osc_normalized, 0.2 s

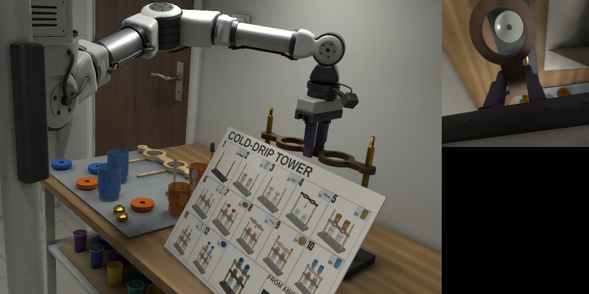R 747 -269 230, 0 0 -100, -99 17 0, 29. Base. Camera -218 -710 548, 77 56 -30, 60 -79 8

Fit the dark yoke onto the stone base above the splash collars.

[-0.001, 0.002, -0.137, 0.000, 0.000, 0.000, 0.66, 0.000, 0.000, 0.000]
